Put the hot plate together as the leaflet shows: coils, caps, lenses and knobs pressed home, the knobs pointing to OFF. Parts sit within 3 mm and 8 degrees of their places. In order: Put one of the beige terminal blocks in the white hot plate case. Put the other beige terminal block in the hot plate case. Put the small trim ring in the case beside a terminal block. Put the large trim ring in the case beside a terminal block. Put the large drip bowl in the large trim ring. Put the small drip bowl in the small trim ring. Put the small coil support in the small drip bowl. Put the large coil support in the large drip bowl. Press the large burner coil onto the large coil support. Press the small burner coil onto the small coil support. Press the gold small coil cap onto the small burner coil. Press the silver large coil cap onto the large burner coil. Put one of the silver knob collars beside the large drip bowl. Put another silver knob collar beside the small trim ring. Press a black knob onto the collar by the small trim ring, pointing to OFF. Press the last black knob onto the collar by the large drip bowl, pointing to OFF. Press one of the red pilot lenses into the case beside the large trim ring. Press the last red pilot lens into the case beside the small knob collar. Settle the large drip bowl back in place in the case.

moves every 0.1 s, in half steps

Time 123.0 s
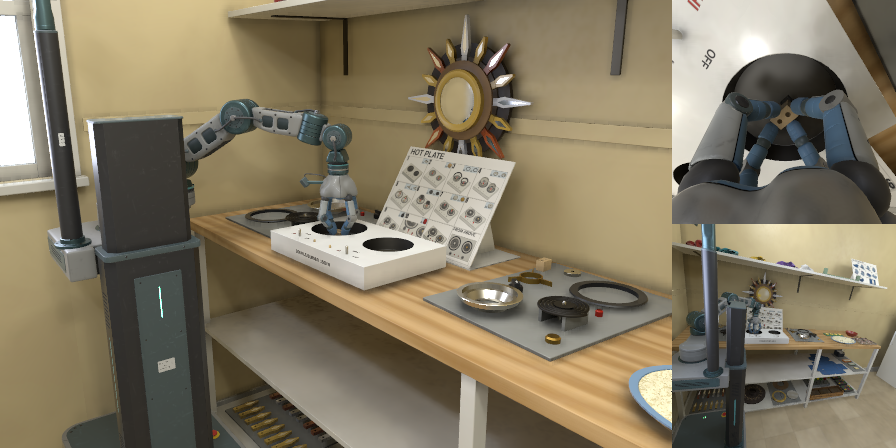C515 R503615661500600500580500559019t500481655i526500656m500519655r475500656e435536679

Rt500489501i507500500m500511501r492500500
Rt500491502i506500501m500509502r494500501
Ri502500501m500507502r497500501
Rt500498501
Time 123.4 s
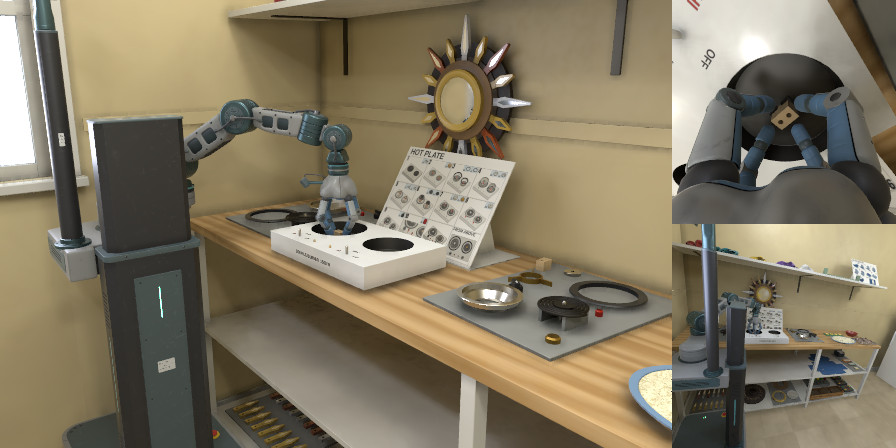C515 R503615661500600500580500559040t500470657i532500657m500529657r468500657e435536679

hold
hold
R500478500
R498454502
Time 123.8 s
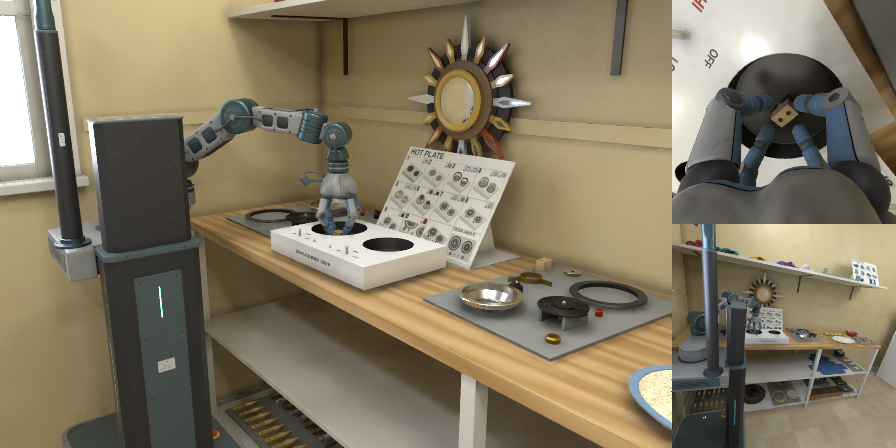C515 R503612661500600500580500559042t500469657i531500657m500531657r468500657e435536679

R482422516
R462408533502498502500
R437422557500484502500
R415454573500470500500
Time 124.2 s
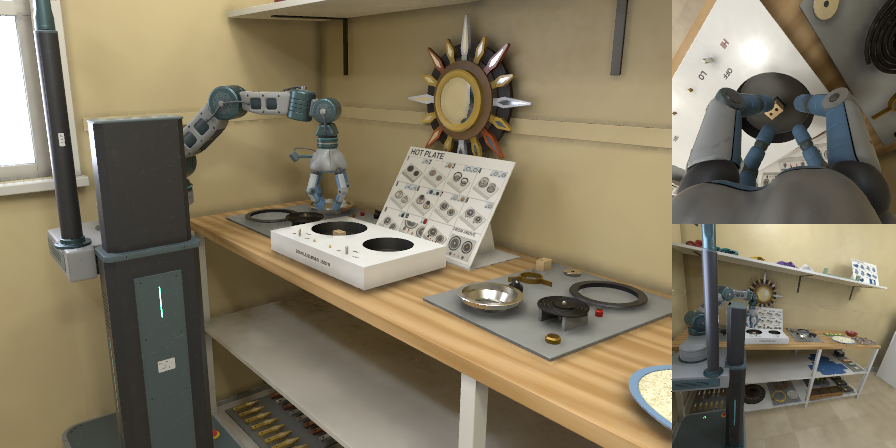C515 R494596669500600500576500565042t500469657i531500657m500531657r468500657e426527684

R403478587500462500500
R399488589500460502500
R401498587500460502500
R401504587500460502500
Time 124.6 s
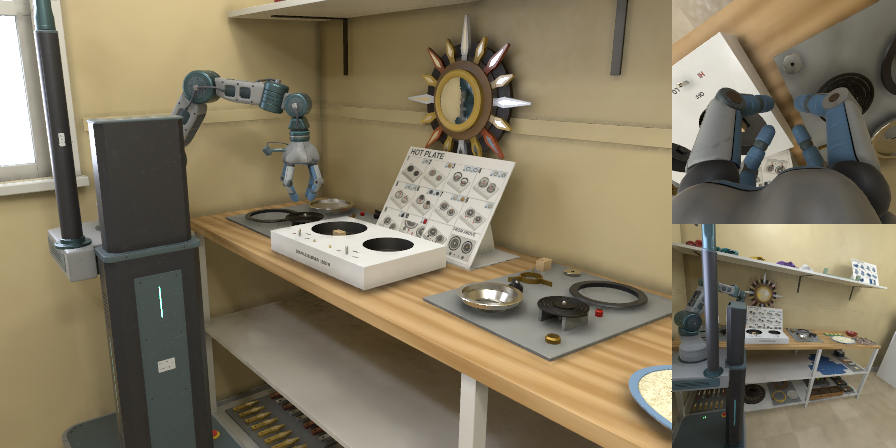C515 R473595687501600500554499584042t500469657i531500657m500531657r468500657e406516697

R399506587500460502500
R401506585500462502500
R403508585500462502500
R403510587498462502500
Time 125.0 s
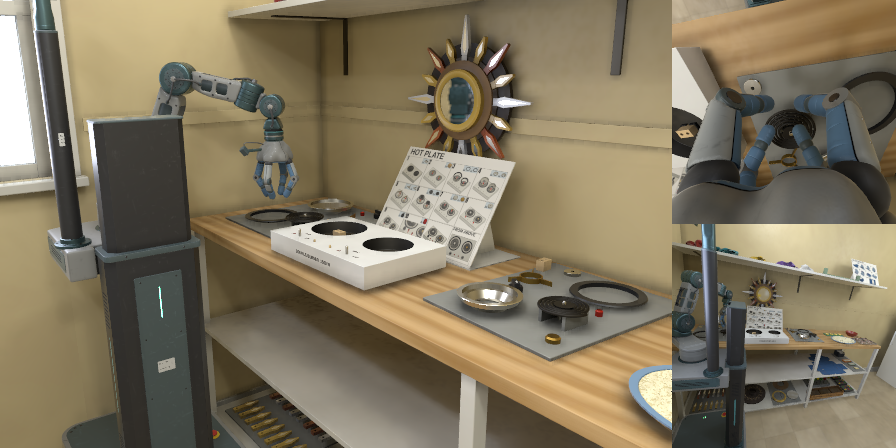C515 R453596706501600500528500596042t500469657i531500657m500531657r468500657e386510707

R401510587498460502500
R401510585500460502500
R403512585500462502500
R405514585500462502500
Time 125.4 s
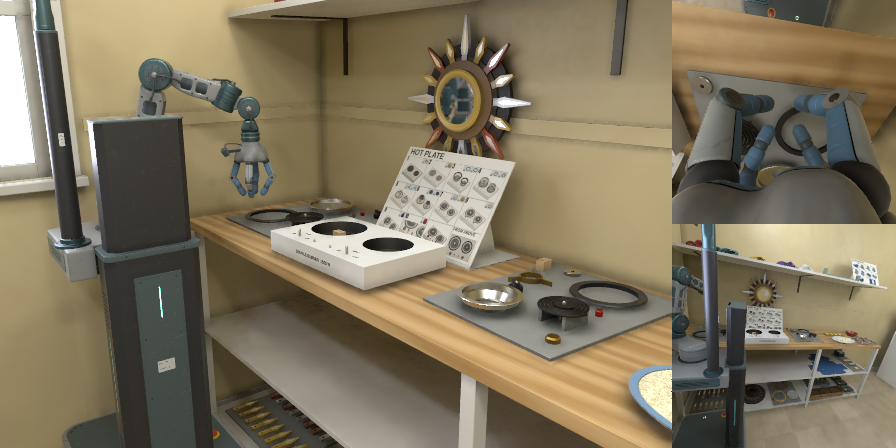C515 R432599724500600500500500600042t500469657i531500657m500531657r468500657e368507713

R413512577500462500500
R425510565502462500500
R447508547502470502500
R466506530500478502500
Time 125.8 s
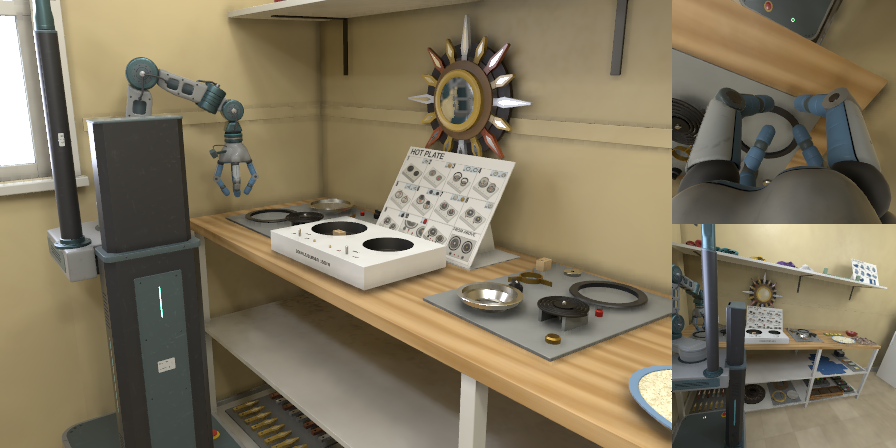C515 R418601736500600500476500597042t500469657i531500657m500531657r468500657e357506714

R484504516
hold
R500500500
hold
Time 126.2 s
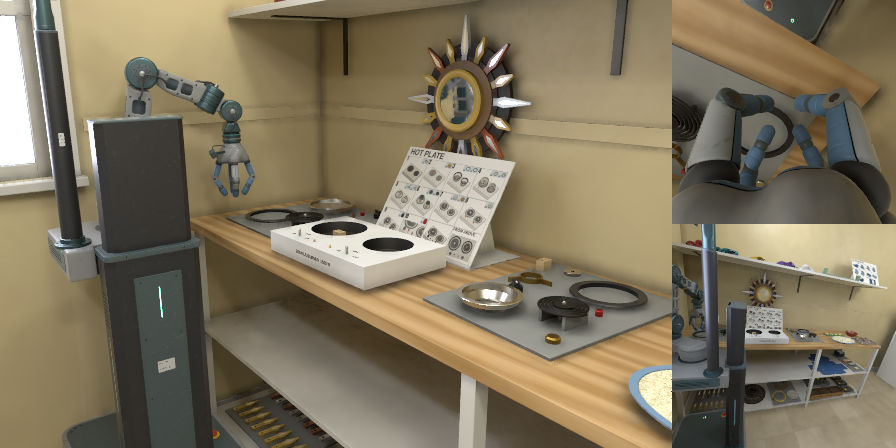C515 R417601738500600500473500596042t500469657i531500657m500531657r468500657e356506715

hold
B499500500
B496500499
B490500498
B485500497
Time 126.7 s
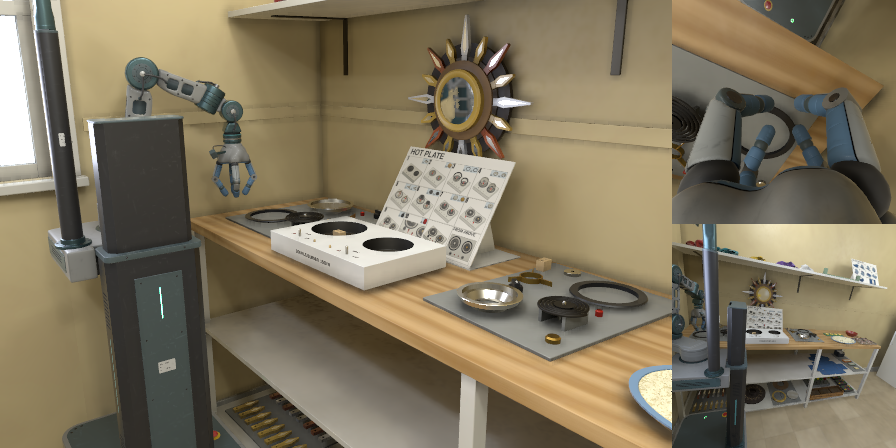C515 R418601736500600500474500596042t500469657i531500657m500531657r468500657e357506713

B480500495
B475500494
B471500493
B466500492
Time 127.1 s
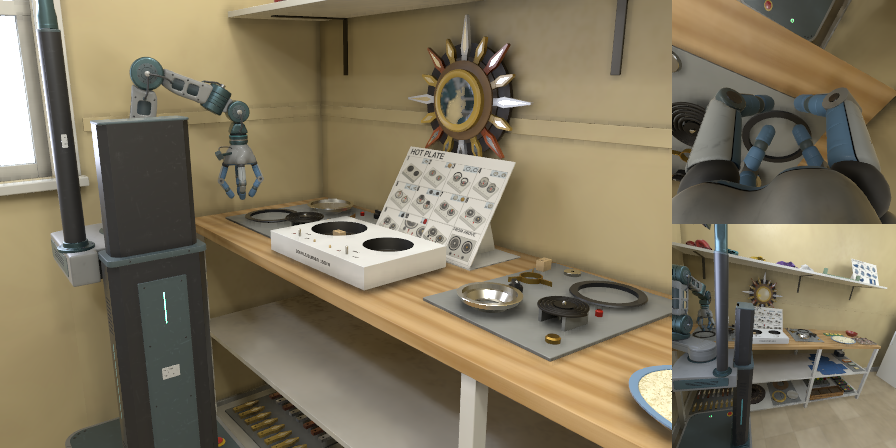C515 R425601726500600500475500597042t500469657i531500657m500531657r468500657e364506704

B462500491
B457501490
B453501490
B450501491
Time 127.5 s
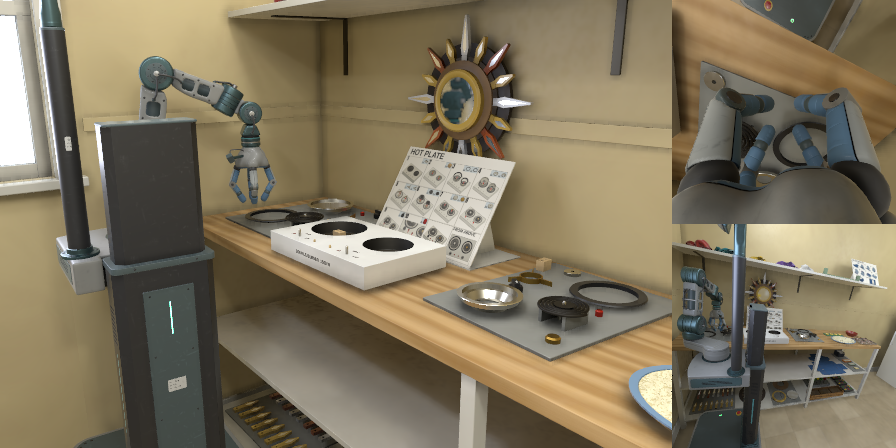C515 R438601708500600500478500598042t500469657i531500657m500531657r468500657e375506688

B446500491
B442501489
B439501487
B437501487
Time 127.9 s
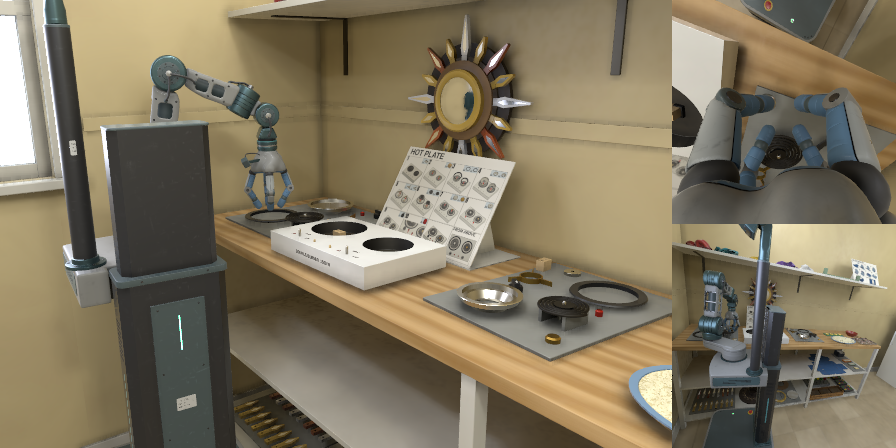C515 R454601684500600500482500598042t500469657i531500657m500531657r468500657e390506667

B435501488
B433501487
B430501486
B429501486
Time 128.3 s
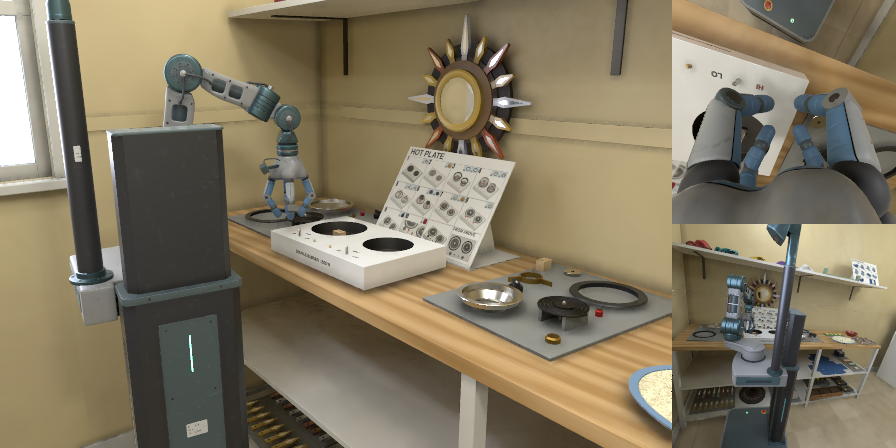C515 R471601656500600500485500599042t500469657i531500657m500531657r468500657e407506640

B428501485
B427501486
B426501485
B426501485
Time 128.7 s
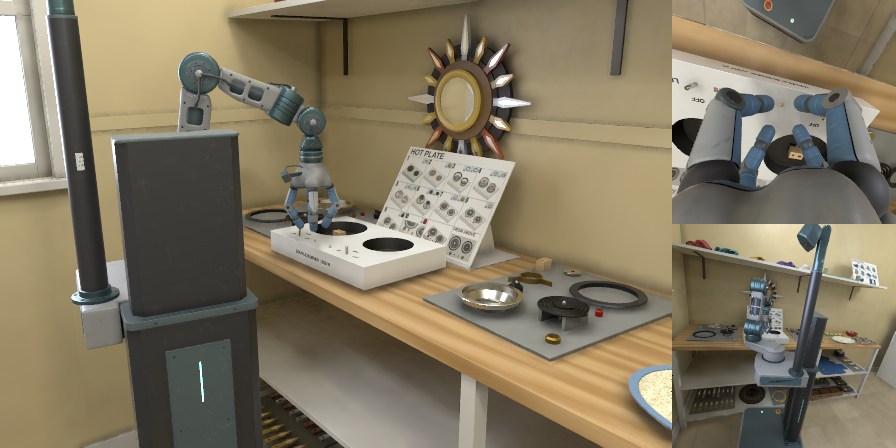C515 R486601627500600500489500599042t500469657i531500657m500531657r468500657e424506611

B427501485
B428501486
B428501486
B429501486
